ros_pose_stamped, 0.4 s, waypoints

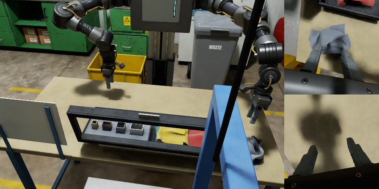R 374 -265 94, 5 -1 -100, 100 -2 5, 61. L 688 443 189, 17 -11 -98, -99 1 -17, 39. Base. Camera 1513 84 884, -80 -11 -60, -14 99 0
right_pose: {position: {x: 0.3743, y: -0.2650, z: 0.0937}, orientation: {x: 0.715, y: 0.699, z: 0.017, w: 0.020}}
right_gripper: {position: 0.0608}
left_pose: {position: {x: 0.6881, y: 0.4425, z: 0.1887}, orientation: {x: -0.696, y: 0.711, z: -0.097, w: 0.023}}
left_gripper: {position: 0.0394}
base: {forward: 0.0000, left: 0.0000, turn_left: 0.000}

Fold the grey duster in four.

right_pose: {position: {x: 0.3739, y: -0.2649, z: 0.0937}, orientation: {x: 0.715, y: 0.699, z: 0.017, w: 0.020}}
left_pose: {position: {x: 0.6728, y: 0.4741, z: 0.1697}, orientation: {x: -0.774, y: 0.624, z: -0.097, w: 0.043}}
